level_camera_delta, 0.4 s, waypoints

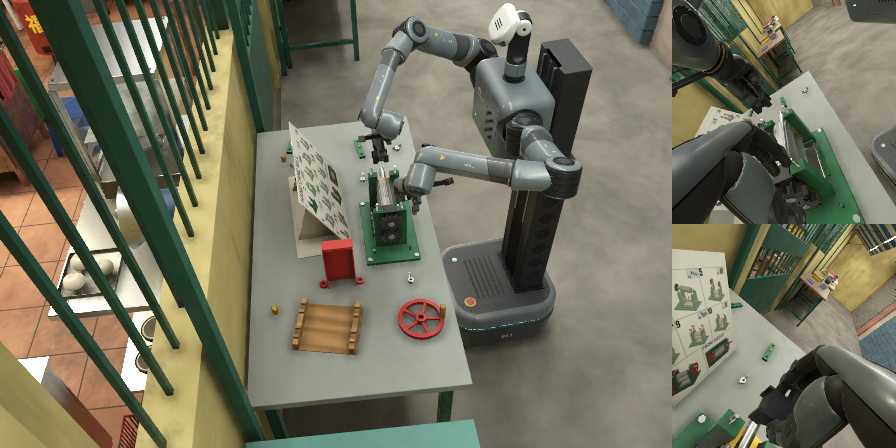R 31 1286 1516, -1 100 0, -14 -1 99, 28, tips 16 25 123, 26 69 125, 6 69 124, -13 42 57. L 111 1284 1269, 0 100 1, 31 1 -95, 46, tips 17 -16 124, 26 -78 125, 6 -78 125, -13 -40 67. Base. Camera 1547, -7 73 68, 100 9 0

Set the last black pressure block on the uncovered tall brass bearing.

R509514484499507499485t504530489i499485496m500485494r500499501 L500500501500500500501t500501500i500499500m500499500r500500498
